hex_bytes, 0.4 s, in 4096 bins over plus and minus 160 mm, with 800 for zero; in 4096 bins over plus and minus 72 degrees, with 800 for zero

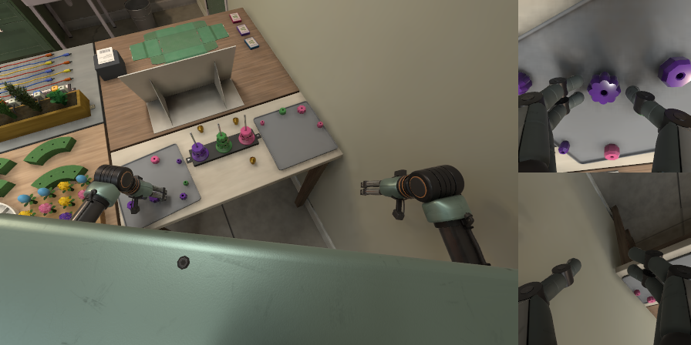R 374 644 250, 3 95 30, -99 0 11, 57, tips 0 -38 146, 12 36 147, -12 36 146. L -403 785 280, 0 99 12, -100 0 -5, 51, tips 0 35 146, 12 -33 147, -12 -33 147. Base. Camera 815, 0 90 44, 100 0 0

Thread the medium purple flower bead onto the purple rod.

8008008008008008008B7800800800800800800800800800805800830800800800BC18007AC801800851801800851801800800800
